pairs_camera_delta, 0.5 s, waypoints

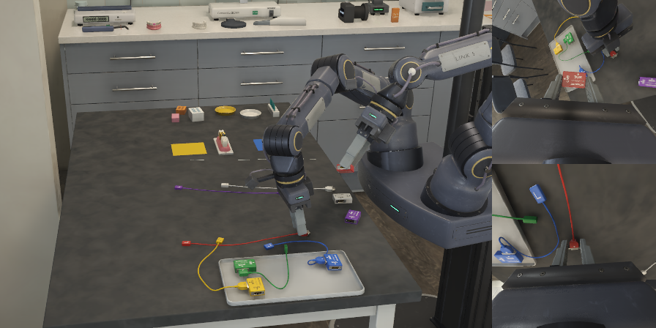R 123 144 1580, 20 87 45, -25 -40 88, 23. L 215 -1 1432, -54 84 6, 29 12 95, 44. Camera 1616, 1 -91 -41

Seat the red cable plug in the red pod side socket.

R: position x=+6 y=+8 z=+5 rotation rx=+0.0 ry=-0.2 rz=+0.0 | L: position x=+0 y=+0 z=+0 grip=-10
